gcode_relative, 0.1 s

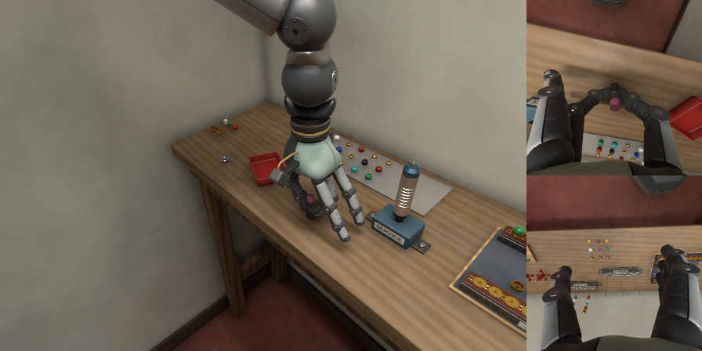R 476 -467 256, 0 0 -100, 0 100 0, 126, tips 0 -75 145, 23 74 147, 0 74 147, -23 74 147. L 549 156 35, -1 -4 -100, -7 100 -4, 6, tips 0 13 144, 23 -83 143, 0 -11 146, -23 -82 144. Base. Camera 220 -122 442, 50 61 -61, 74 -67 -7

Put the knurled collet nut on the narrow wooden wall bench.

T2 G91 G1 X0.3 Y-0.2 Z-2.8 A0.0 B0.0 C0.0 S0.0
